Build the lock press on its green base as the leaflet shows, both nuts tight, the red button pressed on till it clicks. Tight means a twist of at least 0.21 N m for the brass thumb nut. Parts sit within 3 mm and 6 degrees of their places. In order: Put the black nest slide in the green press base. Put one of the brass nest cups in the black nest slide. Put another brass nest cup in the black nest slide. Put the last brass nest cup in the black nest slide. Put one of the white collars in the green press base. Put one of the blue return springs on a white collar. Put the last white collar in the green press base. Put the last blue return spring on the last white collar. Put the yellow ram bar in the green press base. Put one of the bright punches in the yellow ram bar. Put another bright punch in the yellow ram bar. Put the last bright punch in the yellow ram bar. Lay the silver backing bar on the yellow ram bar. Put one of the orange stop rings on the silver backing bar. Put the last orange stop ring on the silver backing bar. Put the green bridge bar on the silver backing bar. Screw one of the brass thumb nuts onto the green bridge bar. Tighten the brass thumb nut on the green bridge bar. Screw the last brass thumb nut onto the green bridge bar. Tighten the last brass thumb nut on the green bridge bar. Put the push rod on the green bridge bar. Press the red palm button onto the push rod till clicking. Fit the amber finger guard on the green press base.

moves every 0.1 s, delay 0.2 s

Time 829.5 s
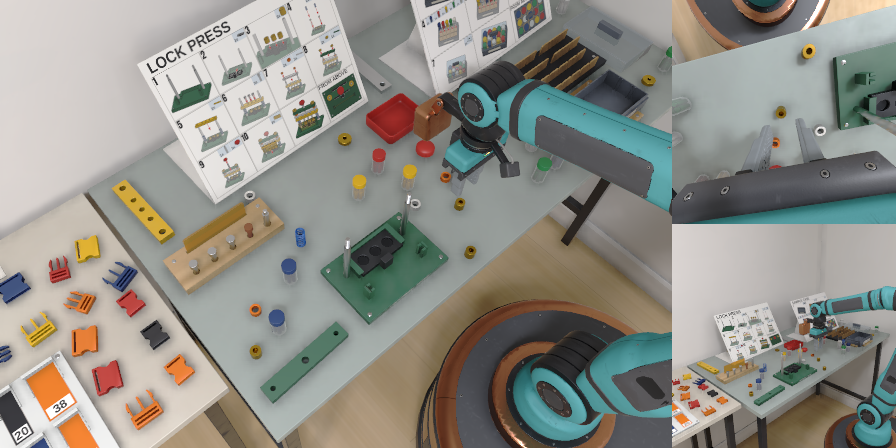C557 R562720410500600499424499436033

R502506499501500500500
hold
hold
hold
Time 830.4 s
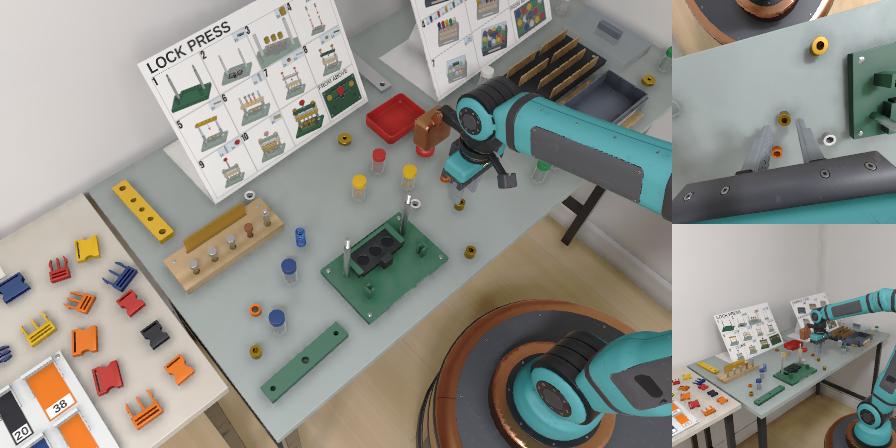C557 R563727411500600500424500435033

R501515499
R501509499
R501505500
hold
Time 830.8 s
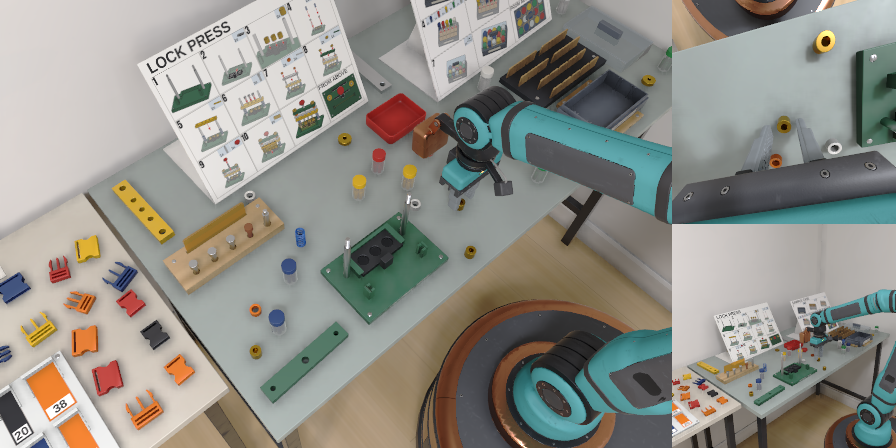C557 R563732411500600500424500435033

hold
hold
R500499499500500500467
hold
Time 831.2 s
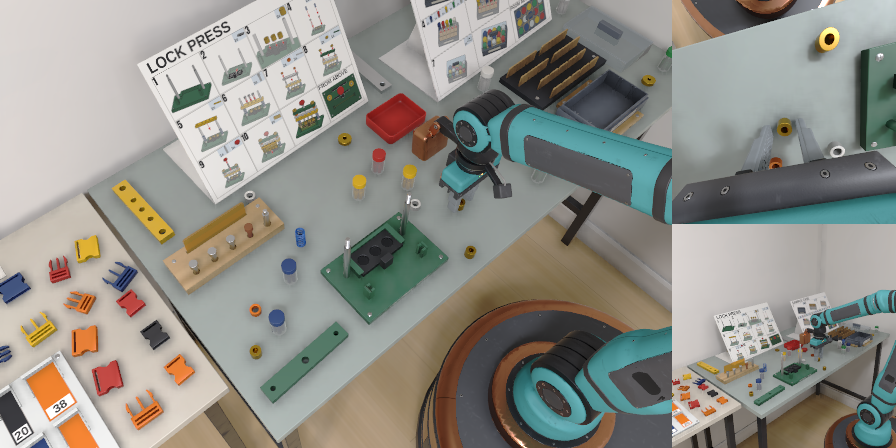C557 R563734411500600500424500435033

hold
hold
hold
hold
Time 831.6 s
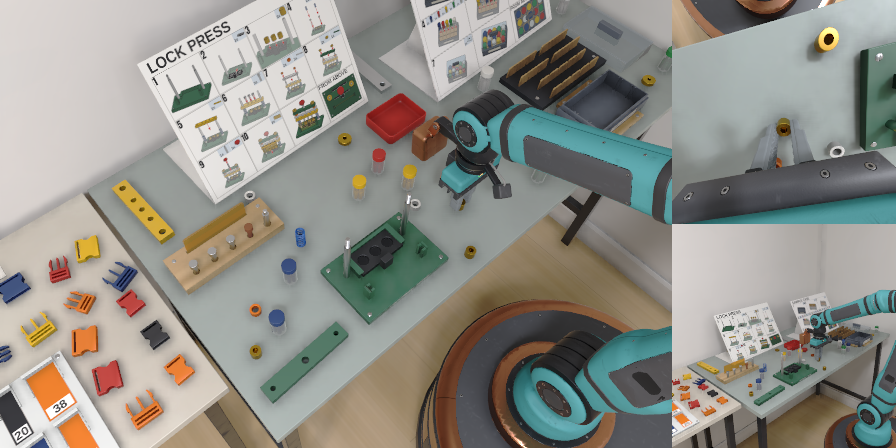C557 R563734411500600500424500435018

R501493499
R500485500
R494470500
R485458501
R469454501
R455457500
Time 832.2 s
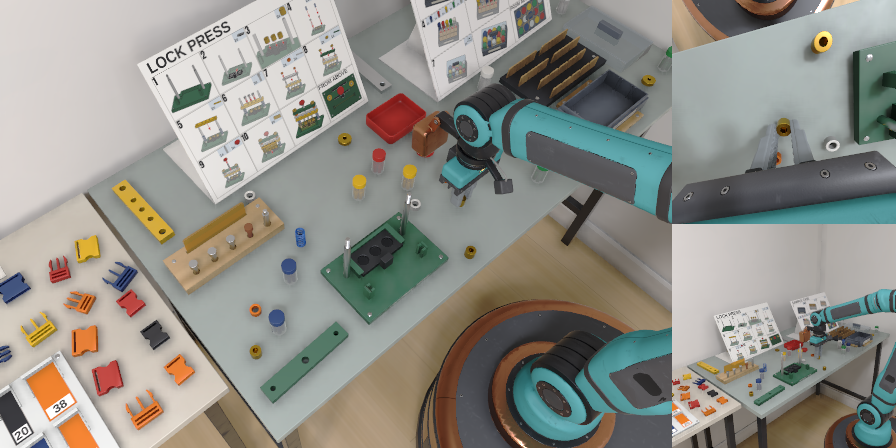C557 R562729411500600500424500435018

R444462496
R440465491
R440465486
R440465482
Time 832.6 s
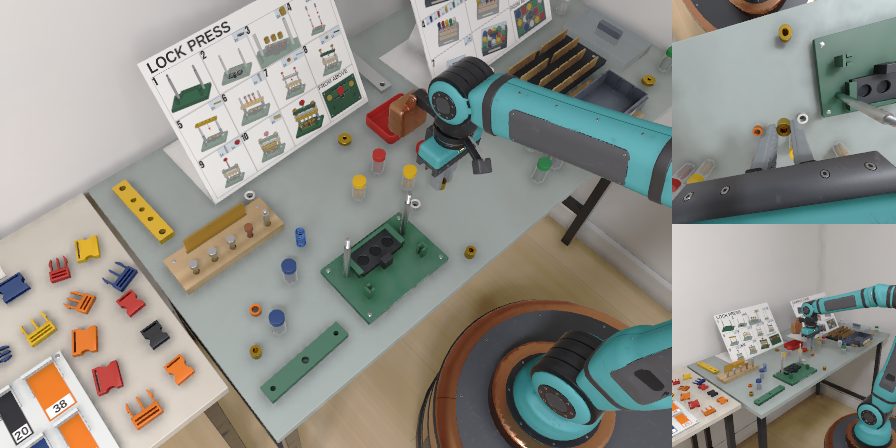C557 R551717411501600500424501435018

R443464476
R446465470
R457466460
R469471452
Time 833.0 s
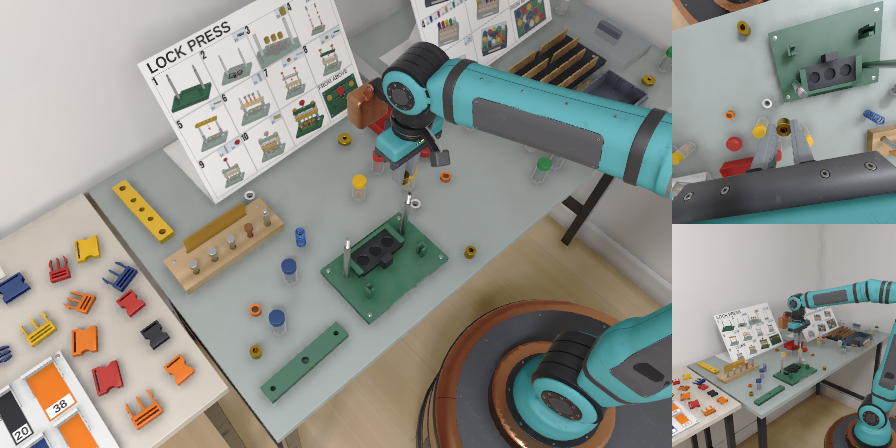C557 R530705406501600500424501435018

R483487449
R493507452
R499532462499499501500
R501551473
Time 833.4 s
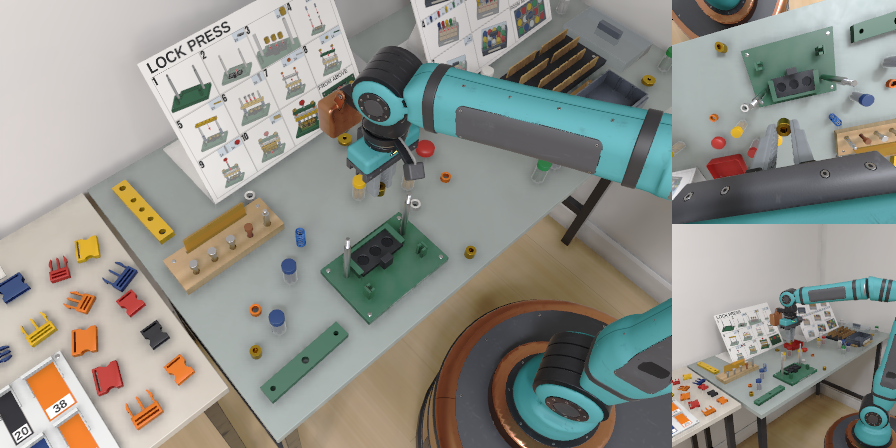C557 R520697392501600501424501435018

R502560483
R502561490
R502549495
R501536497
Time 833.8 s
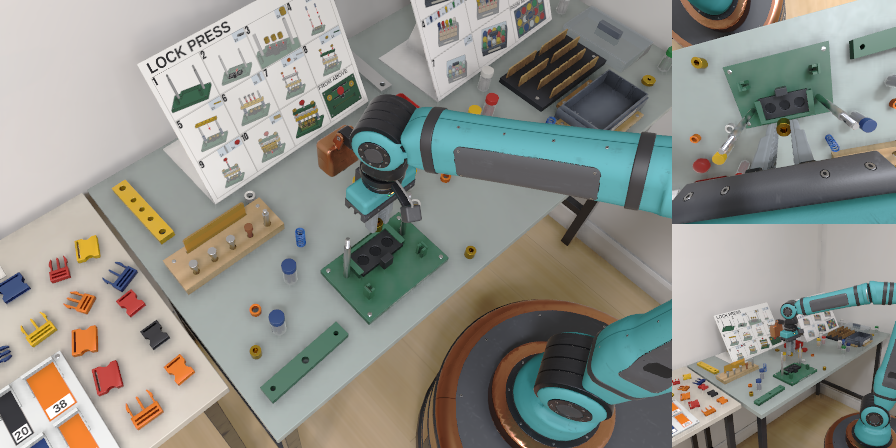C557 R519712383500600500424500435018

R501520499
hold
hold
hold
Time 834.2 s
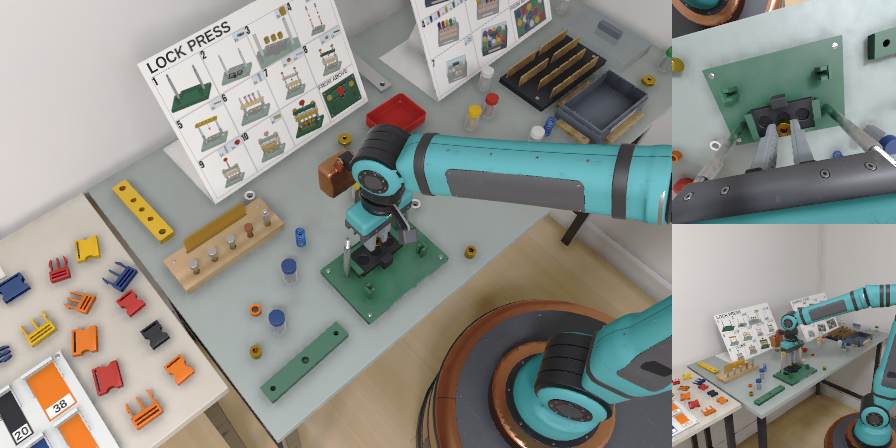C557 R519724383500600500424500435018

hold
R501503499
R501507499
R502511499
R501511499
R501510499
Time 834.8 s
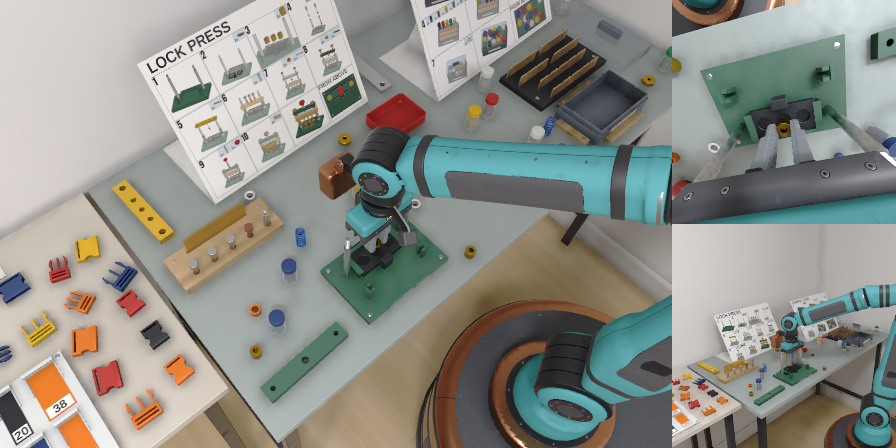C557 R519725382500600500424500435018

R501507499
R501504500
R501501500
hold
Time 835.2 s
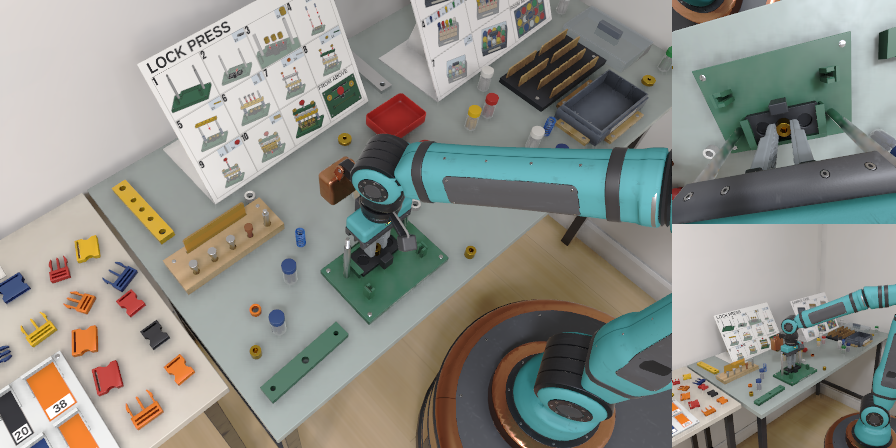C557 R520729382500600500424500435018

hold
R501500500500500500510
R501500500500500500507
hold
hold
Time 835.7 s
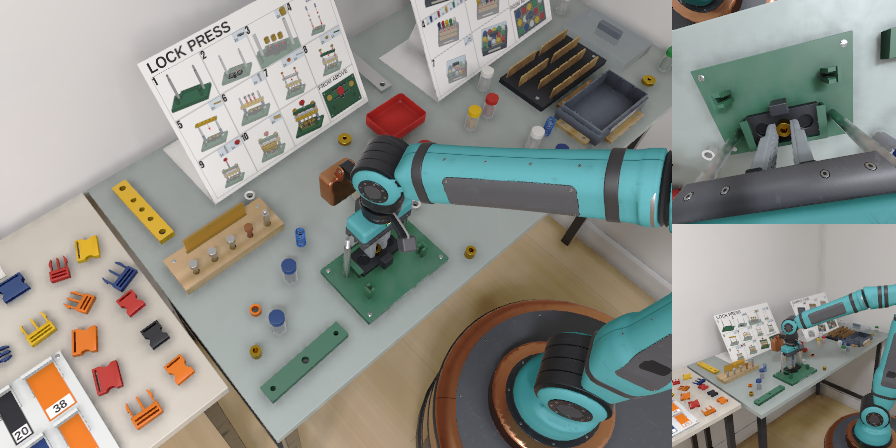C557 R520729382500600500424500435022

R500495499
R500488499
R503475498
R508461494
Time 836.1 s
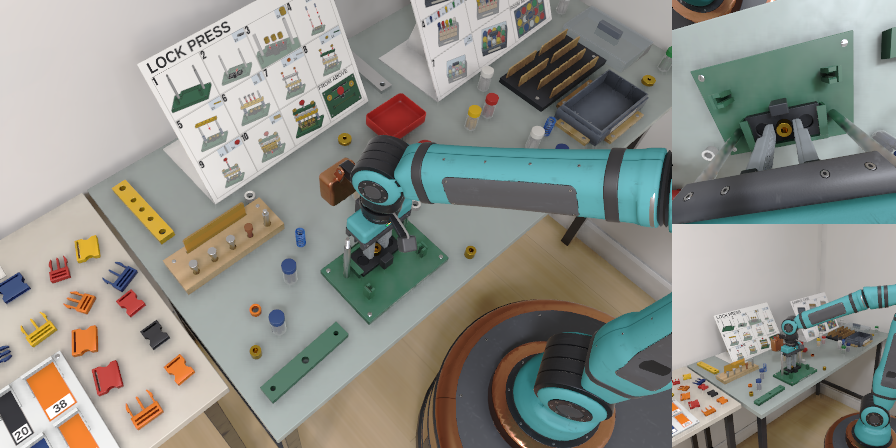C557 R520729382500600500424500435025

R519455486
R532460475
R545475468500497499508
R555491467499490498500
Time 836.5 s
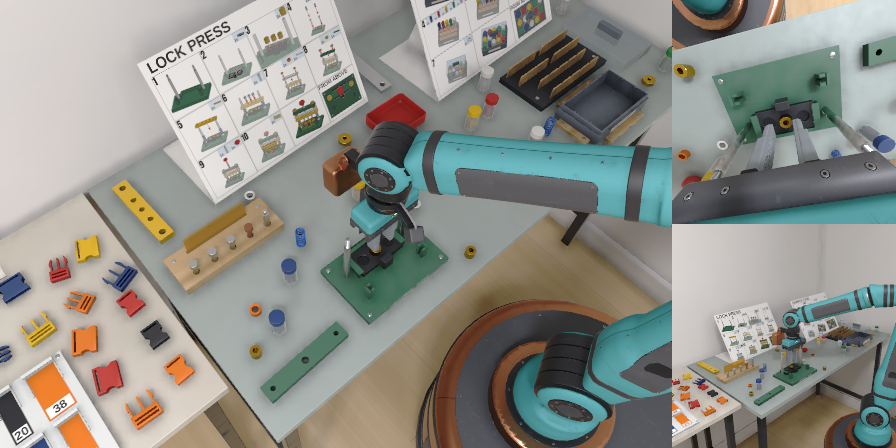C557 R522718380500600500424500435025

R557502474498479497500
R555507486497467496500
R550507499496457494500
R545507510496452493500
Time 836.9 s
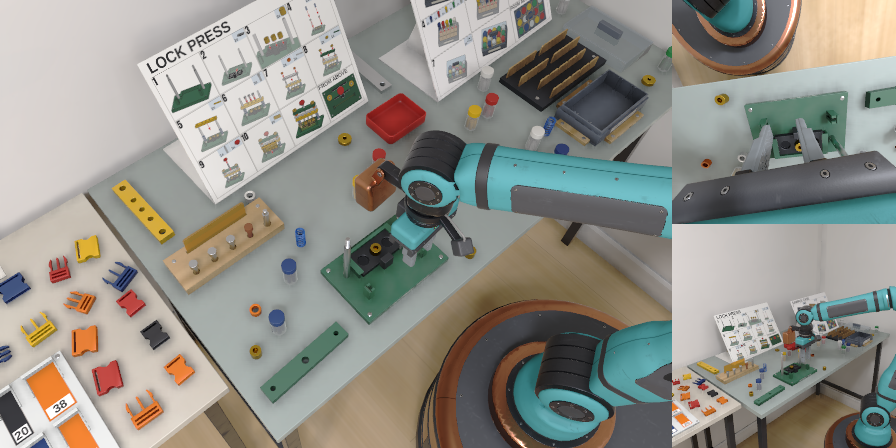C557 R538715371502600499433500426033

R540506518497450492500
R537506523498449492500
R535509526500449491500
R534514528501449491500
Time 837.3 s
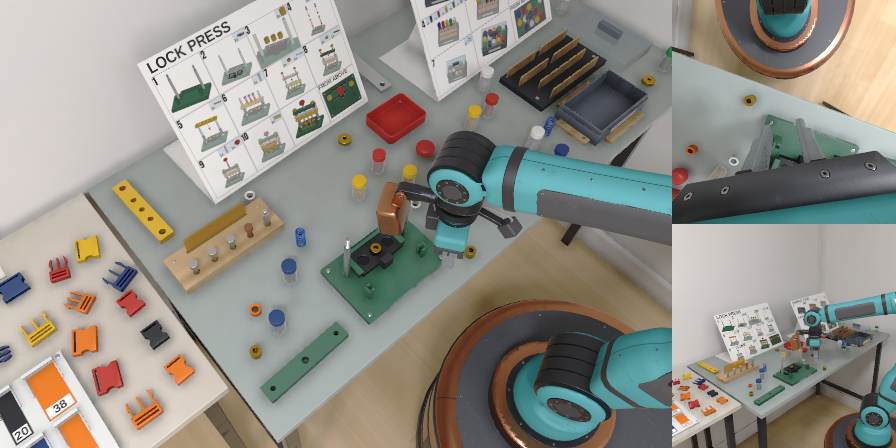C557 R552717373509600498478500403033

R529518525502455492500
R521520519502465494500
R513517511502477496500
hold
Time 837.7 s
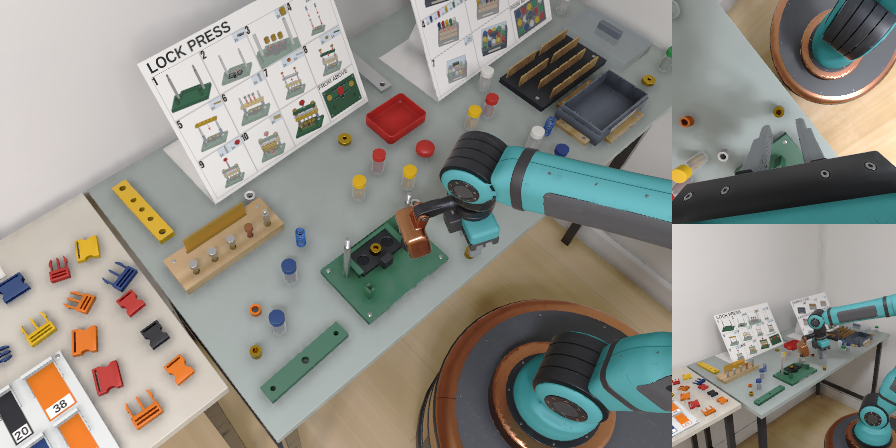C557 R561721381516599504525500403033

hold
hold
hold
R500503500500500500500
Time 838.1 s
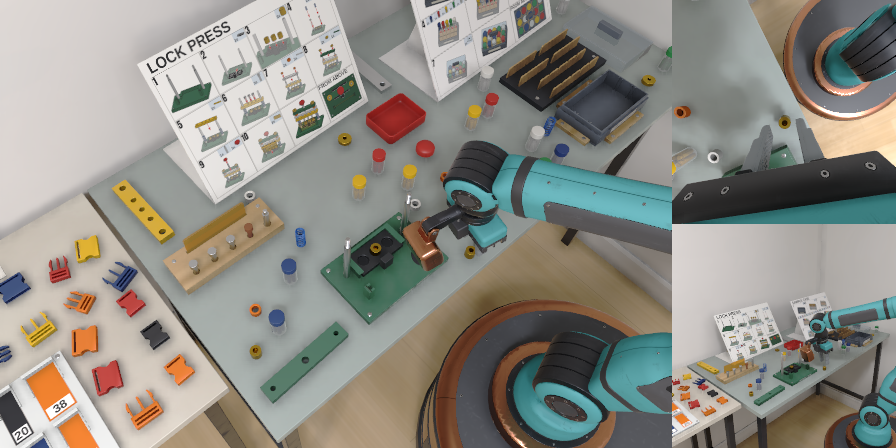C557 R565725383519598509544500410033

R500507500
R500514500
R500519500
R500518500
R500515500
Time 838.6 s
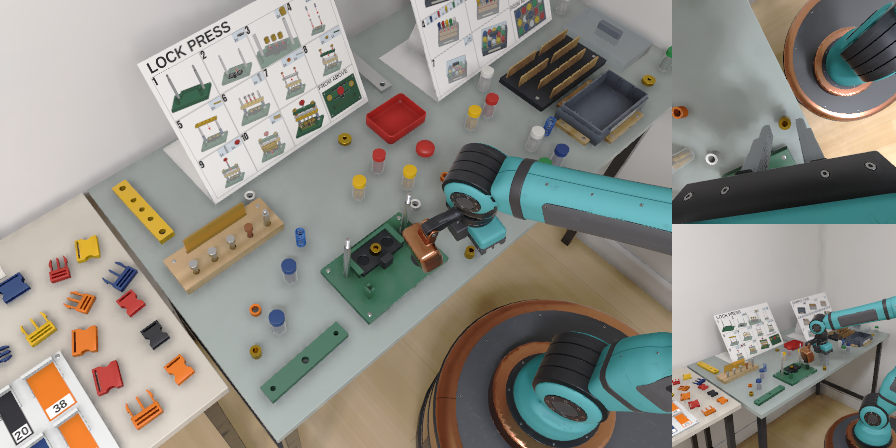C557 R564727383519598509544500410033

R500509500
R500505500
hold
R501501499
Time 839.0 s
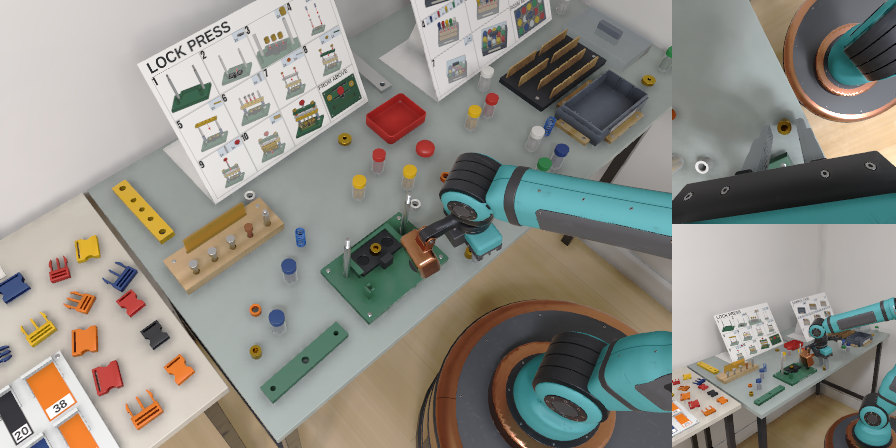C557 R564732384519598509544500410033

hold
R501500499500500500467
hold
hold
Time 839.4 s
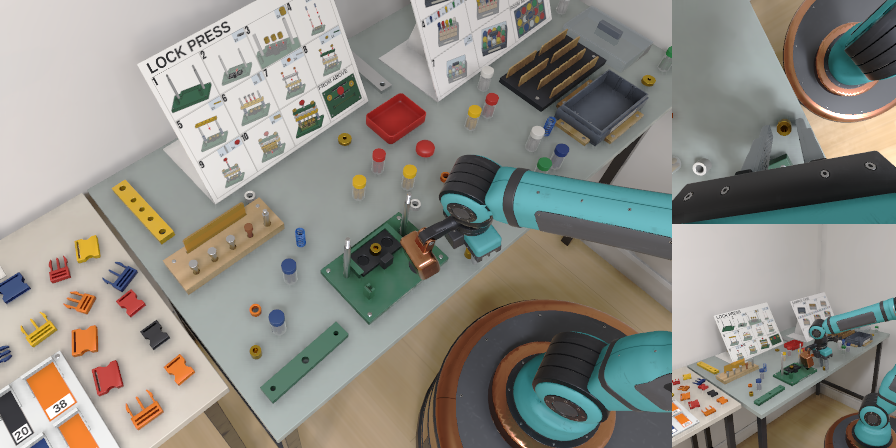C557 R564733383519598509544500410033

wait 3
R500492500500499500500
R500483500500497500500
R496467497500492500500
R489455492500486500500
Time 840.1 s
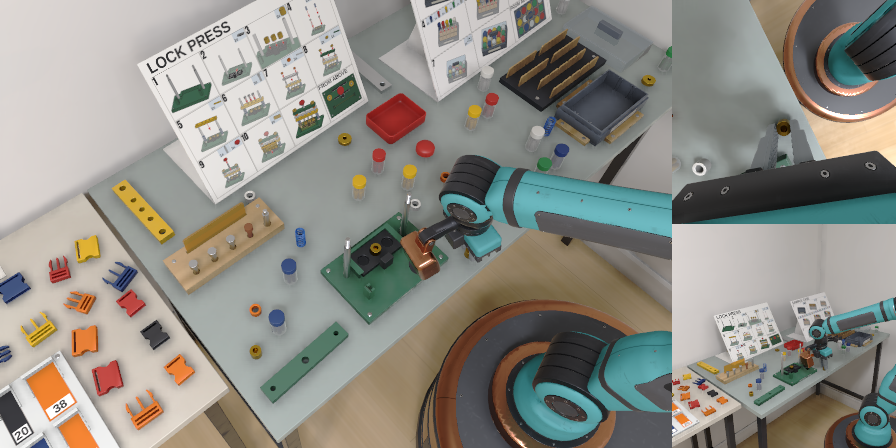C557 R564733383519598509544500410018

R476455481500479500500
R462463473500474500500
R448478471500470500500
R439490476499468500500
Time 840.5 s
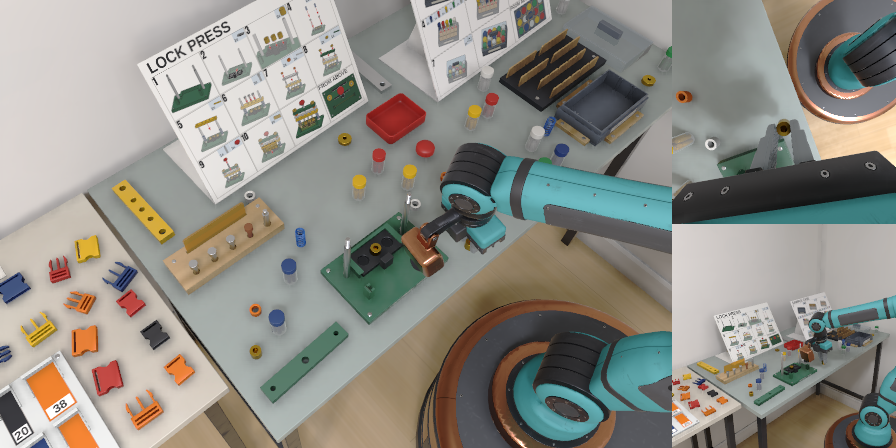C557 R561722382517598512555500416018

R435499496499467500500
R436503516499467500500
R442509533500470500500
R450514539500474501500
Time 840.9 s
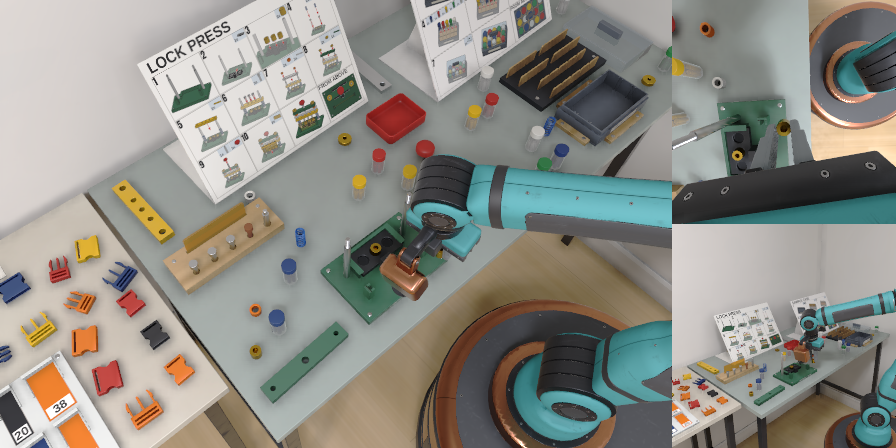C557 R544716374513598517579500439018

R466519532500481501500
R479519521500487501500
R491514511
hold
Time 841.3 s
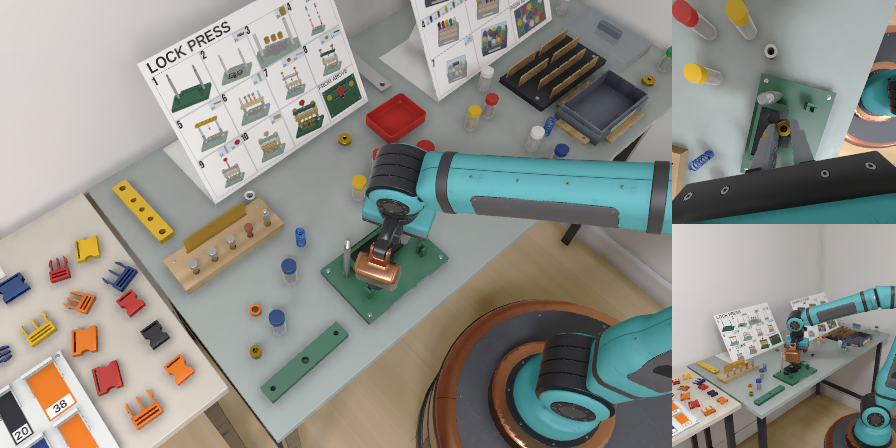C557 R528720385508598519594499465018

hold
R500500500501499500500
hold
hold
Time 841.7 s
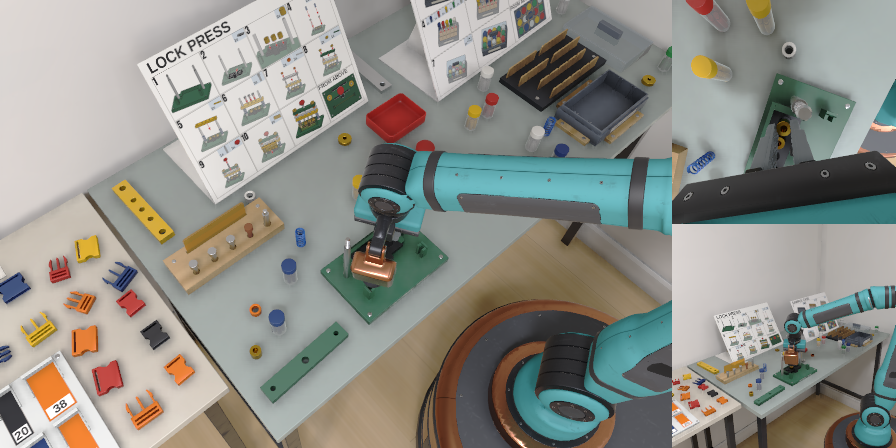C557 R525724387506598520596500470018

R501499500500500500500
R501501500
R501505499
R501509499
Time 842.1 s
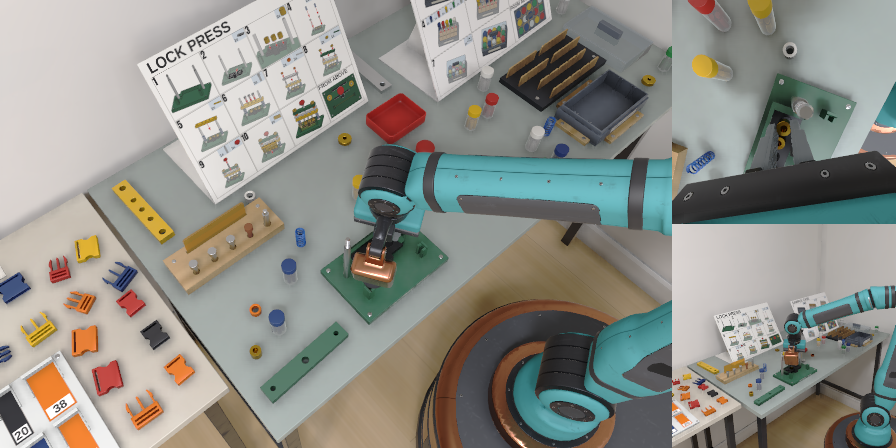C557 R525724387506598520596500471018

R501512499
R501511499
R501509499
R501505499
